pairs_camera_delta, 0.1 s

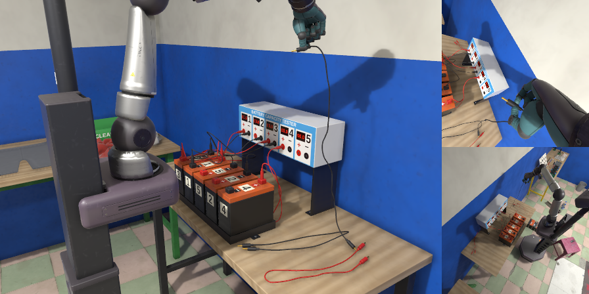R 235 -261 985, 19 91 37, 38 -42 82, 0, tips 19 37 105, 19 56 107, 6 45 63, -10 42 56, -22 42 51. Base. Camera 1502, -2 -95 -32

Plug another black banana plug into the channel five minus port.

position x=-1 y=-35 z=-9 rotation rx=+1.4 ry=+4.8 rz=+0.2 grip=+1 thumb thumb_x=+2 thumb_y=+21 thumb_z=-12 index index_x=+6 index_y=-22 index_z=-19 middle middle_x=+0 middle_y=+0 middle_z=+0 ring ring_x=-1 ring_y=-1 ring_z=+1 little little_x=+1 little_y=-1 little_z=+0 | base forward=+0 left=+0 turn_left=+0.0
